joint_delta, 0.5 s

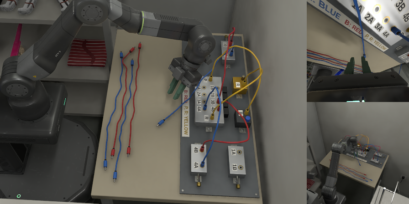R joints -10 51 56 -14 97 -30, 619 -25 884, -36 -31 -88, 65 -76 0, 21. Torso joints 329. Base. Camera 584 -811 1948, -3 57 -82, 100 5 0

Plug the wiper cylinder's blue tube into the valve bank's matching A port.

R512546531407500448500 B500500500
